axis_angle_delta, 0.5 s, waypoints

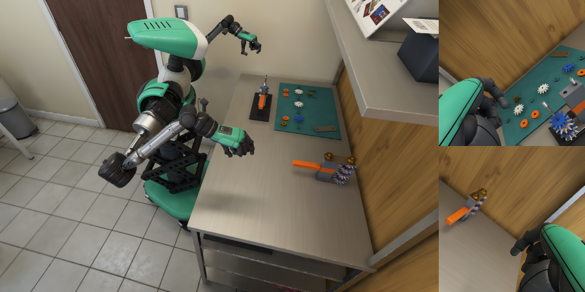R 414 -403 254, 31 1 -95, 95 0 31, 39, tips 15 10 125, 16 84 126, 7 44 74, -10 40 66, -21 39 59. L 412 370 253, 31 -9 -95, -92 24 -32, 34, tips 15 -13 110, 16 -81 111, 6 -43 74, -10 -40 66, -21 -39 60. Base. Camera 428 -925 815, -11 69 -71, 99 15 -1

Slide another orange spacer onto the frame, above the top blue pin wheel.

right position: 0.0 -0.1 -0.1; rotation: -0.03 0.95 -0.31 0.3; gripper: 4.0; thumb: 0.0 0.0 0.0; index: 0.0 0.0 0.0; middle: 0.0 0.0 0.0; ring: 0.0 0.0 0.0; little: 0.0 0.0 0.0
left position: -0.1 -0.1 0.1; rotation: 0.35 0.77 -0.53 0.3; gripper: 3.5; thumb: 0.0 0.0 0.0; index: 0.0 0.0 0.0; middle: 0.0 0.0 0.0; ring: 0.0 0.0 -0.1; little: 0.0 0.0 0.0
base: 1.8 0.5 -8.5
